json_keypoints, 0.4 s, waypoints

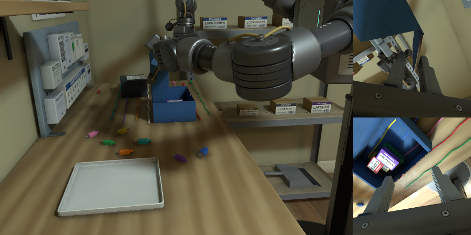R 526 -153 172, 4 21 -98, -42 -88 -20, 61. L 596 28 236, 20 -98 -9, 72 9 68, 22. Base. Camera 489 1053 371, 6 -94 -33, -100 -5 -2
{"right": {"points": [521.5, -177.8, 289.6, 543.0, -117.3, 180.4, 508.7, -188.9, 164.1]}, "left": {"points": [571.9, 145.2, 246.2, 611.5, 30.1, 250.2, 581.3, 26.2, 221.6]}, "base": [0.0, 0.0, 0.000]}

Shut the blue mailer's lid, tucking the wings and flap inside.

{"right": {"points": [544.1, -212.4, 329.7, 544.5, -156.7, 217.0, 563.0, -228.7, 206.4]}, "left": {"points": [563.6, 186.7, 287.5, 572.0, 68.5, 259.3, 554.9, 83.1, 224.1]}}
